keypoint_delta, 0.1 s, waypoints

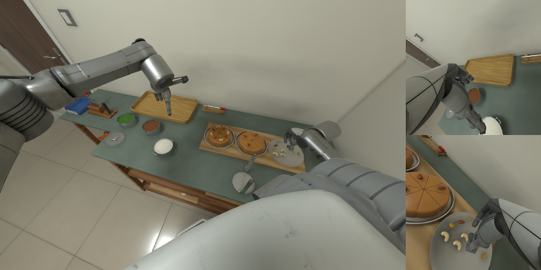R 471 627 433, -1 99 -10, 6 11 99, 8, tips 17 34 122, 18 68 124, 7 47 80, -11 43 71. L -173 415 520, 0 100 0, 46 0 -89, 104, tips 9 10 133, 25 -112 135, 7 -113 135, -11 -113 131. Base. Camera 1504, 0 78 63, 100 0 0

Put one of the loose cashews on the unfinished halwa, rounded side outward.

R514509501496501501501500491t500500500i500500500m499500499r500500500 L500499500499501501499500500 B500500500
